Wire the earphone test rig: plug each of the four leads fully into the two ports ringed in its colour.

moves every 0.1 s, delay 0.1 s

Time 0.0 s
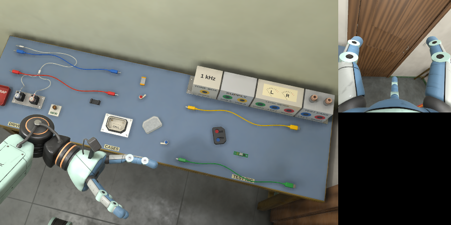C571 R481706269586508449449502414142t500418647i571541647m429541647e395667227

hold
B501499500
B503495500
B507490500
B510485500
B513480500
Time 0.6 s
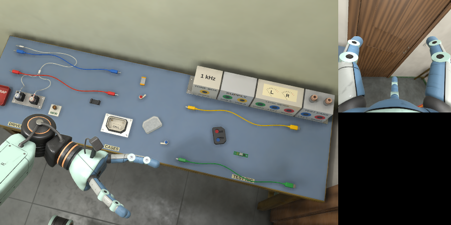C571 R482706269586507449449502414142t500418647i571541647m429541647e397667228

B516476500
B519473500
B521470500
B522467500
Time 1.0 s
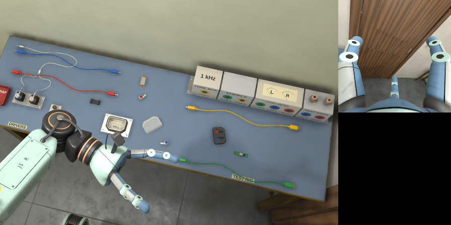C571 R495706272586508449449502414142t500418647i571541647m429541647e409667231

B523465500
B524464500
B525464500
B525464500
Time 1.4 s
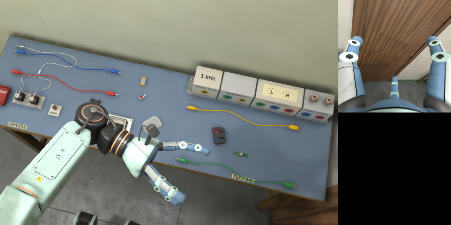C571 R513706277586508449449502414142t500418647i571541647m429541647e427667235

B524464500
B523465501
B522468501
B520470500
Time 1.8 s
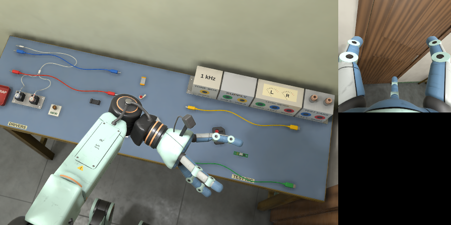C571 R531706282586508450449502414142t500418647i571541647m429541647e445667240

B518474500
B515478500
B512482500
B509486500
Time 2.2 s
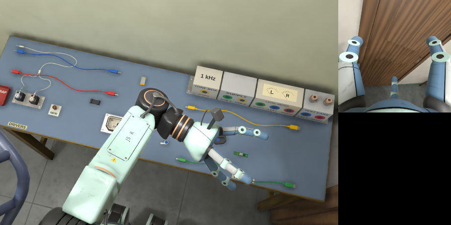C571 R545707286586508450449502414142t500418647i571541647m429541647e459667244

B506491500
hold
hold
hold
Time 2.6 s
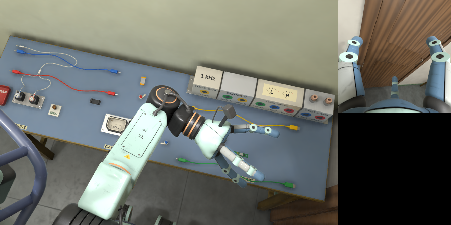C571 R550707287586508449449502414142t500418647i571541647m429541647e464667245

hold
hold
hold
hold
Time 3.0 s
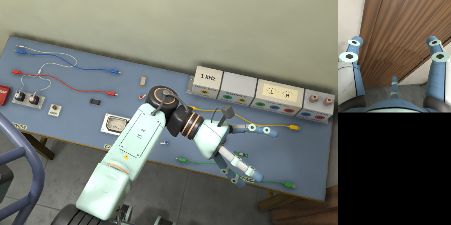C571 R550706287586508450449502414142t500418647i571541647m429541647e463667245

R499506504499496501500t500503500i497498500m503498500
R498512508498492503500t500512500i490494500m510494500
R496515510498489504500i490494500m510494500
R496516511500486505500t500510499i491495499m509495499
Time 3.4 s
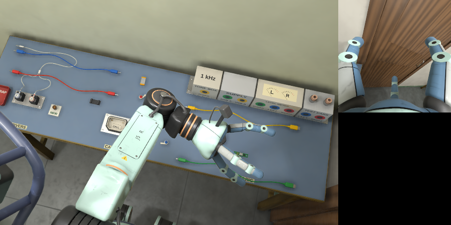C571 R549709289589508454454500411138t500422647i567538647m433538647e463667244

R496518512501484505500t500507499i491495499m509495499
R496520513501483505500t500506500i490495500m510495500
R496522514501482506500t500505500i489494500m511494500
R496523515501482507500t500506500i489494500m511494500
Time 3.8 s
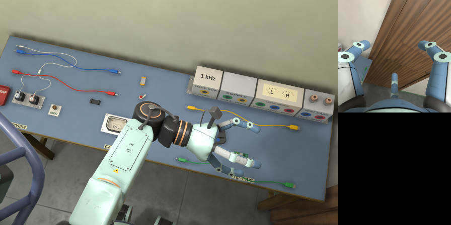C571 R547717295596515476476497403111t500435646i554531646m446531646e461667237

R496523516501483508500t500507500i490494500m510494500
R496525518500483508500t500508500i490494500m510494500
R495527519500483509500t500509500i490494500m510494500
R495527519500483510500t500509500i490494500m510494500
